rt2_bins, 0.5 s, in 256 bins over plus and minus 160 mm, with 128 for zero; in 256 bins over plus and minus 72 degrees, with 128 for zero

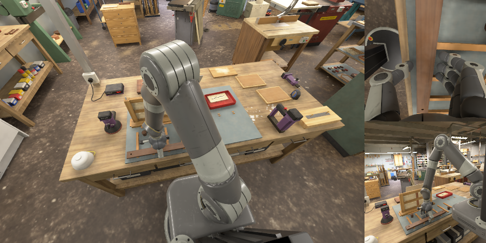R 418 206 40, 5 0 -100, 100 1 5, 59, tips 0 -42 176, 30 40 178, 0 40 178, -30 40 178. Base. Head -11 53. Camera 13 143 847, 59 -11 -80, -19 -98 0

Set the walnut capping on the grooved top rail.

0 128 128 127 128 128 128 175 128 133 128 128 123 128 128 123 128 128 123 128 128 128 128 128 128
